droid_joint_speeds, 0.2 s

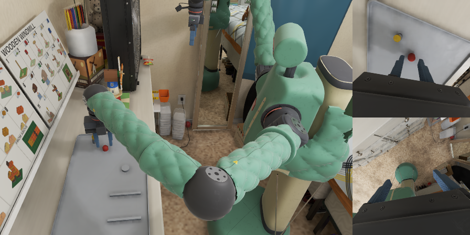R joints -12 133 47 124 -41 87 -125, 493 -226 1238, 0 0 -100, 0 -100 0, 110. L joints 122 57 -114 103 107 -89 -25, 755 365 1020, 0 0 -100, -93 -37 0, 36. Torso joints 525. Base. Camera 403 1045 1714, 9 -79 -61, -99 -15 5

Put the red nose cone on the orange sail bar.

[0.00, 0.00, 0.00, 0.01, 0.00, 0.00, 0.00, 0.00, -0.02, 0.00, -0.11, 0.04, -0.04, 0.13, 0.01, 0.67, 0.003, 0.000, 0.000, 0.00]
